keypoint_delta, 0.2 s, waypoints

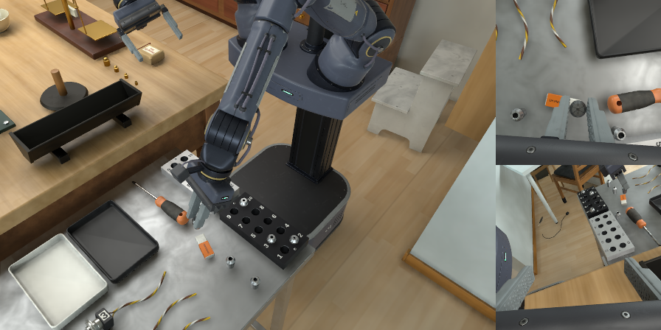R -216 523 916, 59 56 -58, -78 22 -58, 110. L -94 693 495, -31 92 -22, -58 0 82, 20. Camera 787, 2 73 69, 100 -3 0

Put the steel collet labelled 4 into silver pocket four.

R500500500500500500500500500 L510500552502500502492500510
